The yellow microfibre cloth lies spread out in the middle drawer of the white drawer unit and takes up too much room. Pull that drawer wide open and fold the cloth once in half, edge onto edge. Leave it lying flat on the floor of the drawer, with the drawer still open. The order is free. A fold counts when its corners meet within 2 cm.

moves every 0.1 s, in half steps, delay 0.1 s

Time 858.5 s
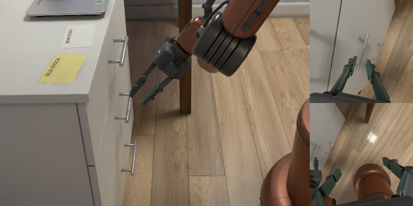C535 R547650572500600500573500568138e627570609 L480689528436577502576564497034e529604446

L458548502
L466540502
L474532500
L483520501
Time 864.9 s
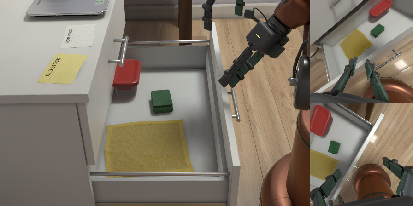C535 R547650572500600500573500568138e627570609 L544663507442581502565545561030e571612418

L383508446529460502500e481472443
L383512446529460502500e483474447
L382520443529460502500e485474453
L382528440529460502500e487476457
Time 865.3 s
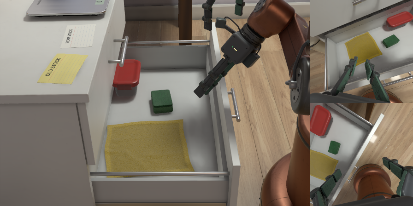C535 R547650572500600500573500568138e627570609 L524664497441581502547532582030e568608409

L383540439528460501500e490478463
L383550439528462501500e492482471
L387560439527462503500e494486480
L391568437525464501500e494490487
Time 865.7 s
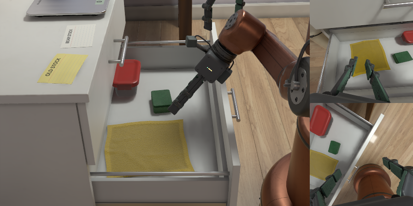C535 R547650572500600500573500568138e627570609 L505671488441580502528519594030e566604403

L393574438525466501500e492496495
L394578439525466501500e491500504
L397582443523468500500e486506515
L400584449521472501500e480510525
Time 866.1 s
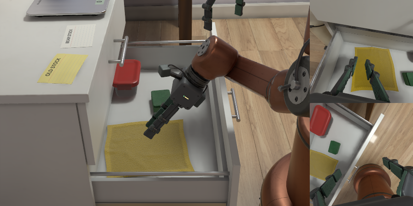C535 R547650572500600500573500568138e627570609 L488683478440580501509506599030e565603402

L407586461516478501500
L418584473512484500500
L437568487
L457550494
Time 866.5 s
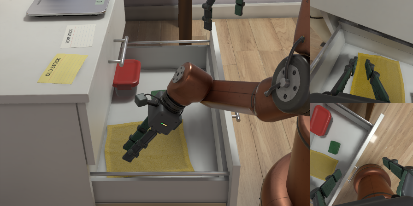C535 R547650572500600500573500568138e627570609 L474695472440580500497497600030e561605407

L478530498
hold
L497506501
hold
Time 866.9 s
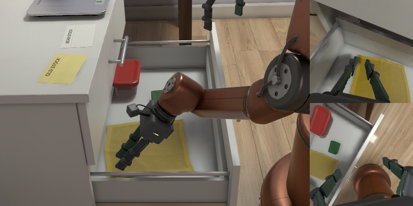C535 R547650572500600500573500568138e627570609 L469701471440580501496496600030e559607412

hold
hold
L496506500
L488514500
L479528499
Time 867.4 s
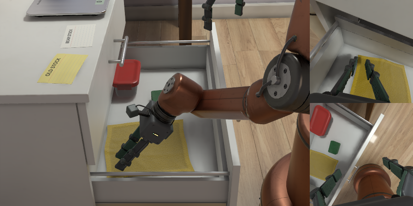C535 R547650572500600500573500568138e627570609 L468702471440580500496496600030e559607412

L472538499
L473542497
L477536500
L484530499
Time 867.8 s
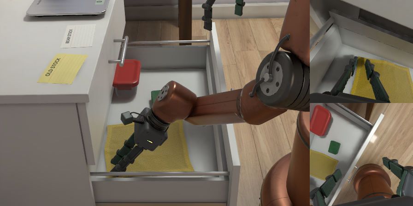C535 R547650572500600500573500568138e627570609 L464708471440580500496496600030e556608416

L490524501
L493518500
L496514500
L496508500
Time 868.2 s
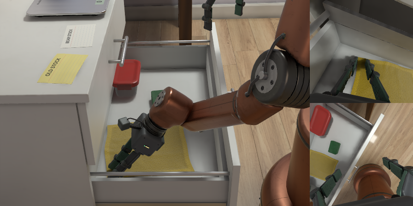C535 R547650572500600500573500568138e627570609 L463711471440580500496496600030e555609420

hold
hold
L500504500500500500490
L501504498500500500490
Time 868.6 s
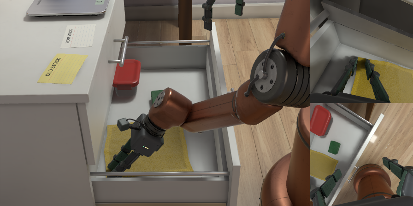C535 R547650572500600500573500568138e627570609 L462712471439580501496496600030e555609421

L499504497500500500490
L500504496498500499490
L500504496498500499490
L500504496498500499492
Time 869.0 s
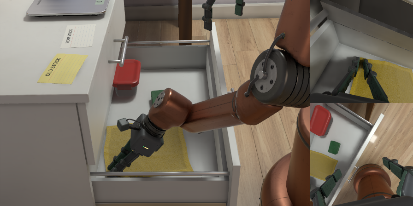C535 R547650572500600500573500568138e627570609 L462712472439580501496495600013e555610421

L501504498498498499495
hold
hold
L502502497500500500500
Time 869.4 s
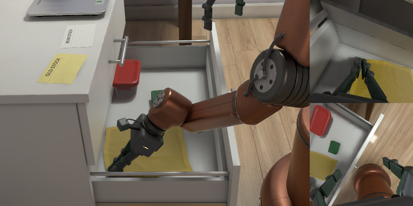C535 R547650572500600500573500568138e627570609 L462712472440580501496496600004e555610421

hold
L502502497500500500490
Le493496496
L503490499
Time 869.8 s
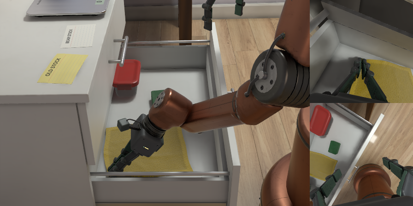C535 R547650572500600500573500568138e627570609 L462712471439579501496496600004e555610421

L506476501
L509454508
L512438515498500499500
L513436517
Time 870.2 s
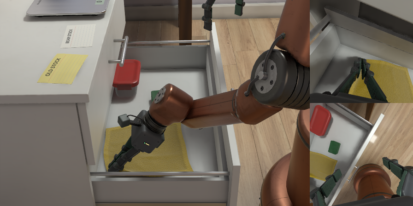C535 R547650572500600500573500568138e627570609 L463708472440580501496496600004e554609418

L512442522
L512444533
L513440548
L510438563497500501500e490504515
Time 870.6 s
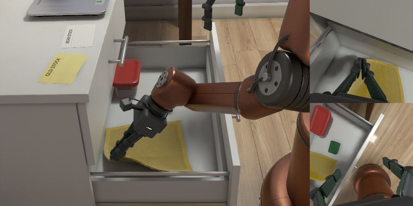C535 R547650572500600500573500568138e627570609 L465698476440580500496496600004e555607415

L510442575e484508530
L508452582e481512545
L503462589e481516557
L499474592498498499500e481516568
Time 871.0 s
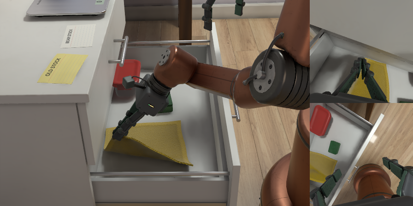C535 R547650572500600500573500568138e627570609 L466690487440580499496498600004e554608418

L497484592e480516574
L496492578e481514568
L495498561e485510554
L498500537
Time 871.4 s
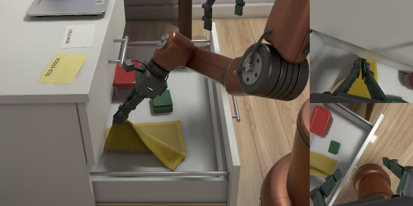C535 R547650572500600500573500568138e627570609 L466687500440580498495498600004e551611429

hold
hold
hold
hold
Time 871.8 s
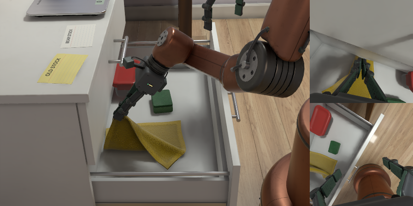C535 R547650572500600500573500568138e627570609 L466687504440580498495498600004e550612433

L499498502499500502500
hold
L497500501
L492508505
L485514512
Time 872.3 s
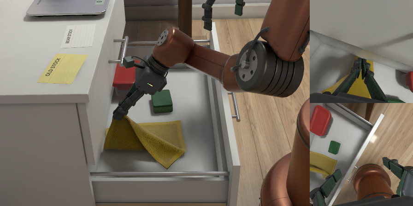C535 R547650572500600500573500568138e627570609 L465687505440580498495499600004e550612433

L480522521498500499500
L480528528
L482534536
L485540540
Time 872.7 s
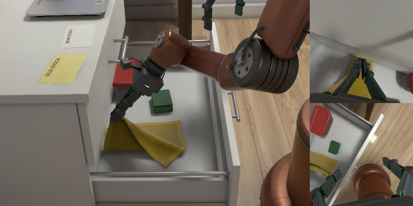C535 R547650572500600500573500568138e627570609 L463690507440580497495499600003e548612438

L484546542
L484554537
L482560529
L482560522500500500500
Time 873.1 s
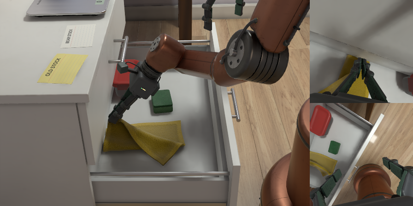C535 R547650572500600500573500568138e627570609 L460696513440580497495500600003e545612448

L483554515
L488542509
hold
hold
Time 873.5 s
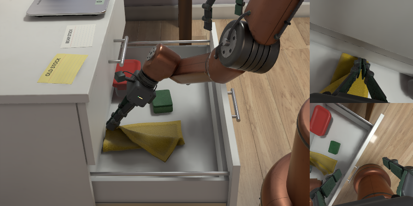C535 R547650572500600500573500568138e627570609 L457705516440580497494500600003e543611457

L498504499
hold
L500500500
hold
